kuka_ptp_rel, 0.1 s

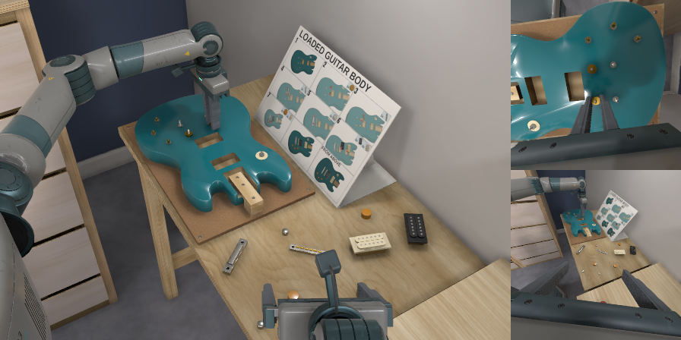R joints 75 37 -38 115 -79 86 -1, 551 -69 368, 14 73 -67, 98 -21 -3, 128. L joints 55 75 -49 73 -100 94 -168, 528 715 72, 1 -1 -100, -31 95 -1, 19. Torso joints 698. Base. Camera 355 -528 1101, 16 70 -70, 97 -24 -1

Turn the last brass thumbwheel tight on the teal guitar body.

L: GRIP(14.5)
